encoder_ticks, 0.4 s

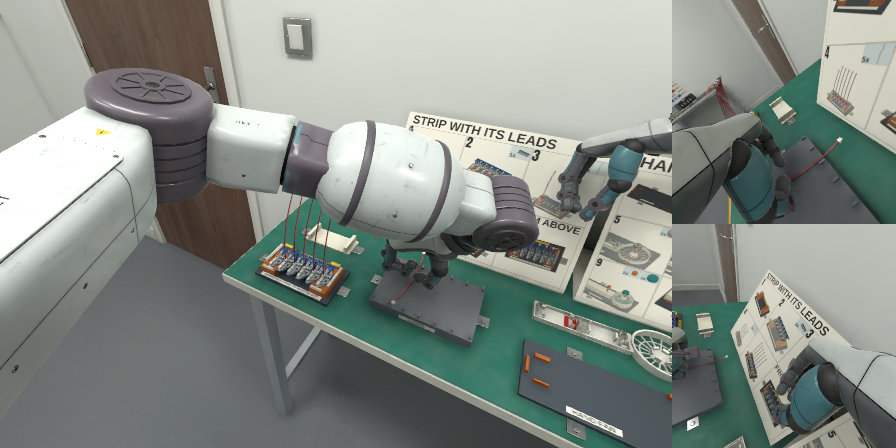R joints 91 60 -40 93 84 -84 13, 764 -380 196, -24 20 -95, 94 31 -17, 15, tips 21 40 153, 30 75 154, 6 75 154. L joints 125 7 -106 94 72 -105 147, 702 -93 42, 0 0 -100, -50 -87 0, 4, tips 24 -40 133, 27 -76 135, 9 -54 93. Torso joints 366. Base. Camera 242 8 528, 79 8 -61, 10 -100 0
3087,2725,1595,3106,3008,1092,2196,15,21,40,153,30,75,154,6,75,154,3474,2131,838,3123,2866,852,3715,4,24,-40,133,27,-76,135,9,-54,93,366,0,0,2048

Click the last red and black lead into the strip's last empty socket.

3087,2726,1595,3107,3009,1092,2196,14,22,40,153,30,76,155,6,75,155,3456,2126,830,3113,2850,861,3718,4,24,-40,133,27,-76,135,9,-54,93,366,0,0,2048
